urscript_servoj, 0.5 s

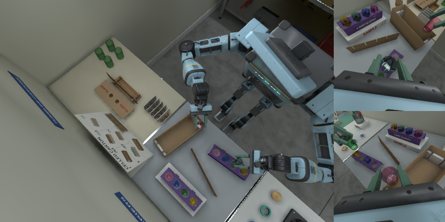R joints 94 42 -64 113 -112 54 13, 553 -59 1017, 46 66 -60, 82 -57 0, 43. L joints 84 59 -48 118 -101 64 4, 533 206 1017, 47 -53 -70, -75 -66 0, 42. Torso joints 417. Base. Camera 864 23 2054, -20 -25 -95, -78 63 0
servoj([1.6320, 0.7353, -1.1161, 1.9794, -1.9498, 0.9422, 0.2278]) # right
rq_move(156) # right
servoj([1.4646, 1.0360, -0.8455, 2.0649, -1.7553, 1.1153, 0.0618]) # left
rq_move(157) # left
set_torso([0.417])
set_base([0.000, 0.000, 0.0000])

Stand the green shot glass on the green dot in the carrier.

servoj([1.6309, 0.7376, -1.1153, 1.9785, -1.9468, 0.9400, 0.2243]) # right
rq_move(174) # right
servoj([1.4664, 1.0326, -0.8472, 2.0638, -1.7580, 1.1182, 0.0639]) # left
rq_move(170) # left
set_base([-0.037, 0.034, 0.0978])
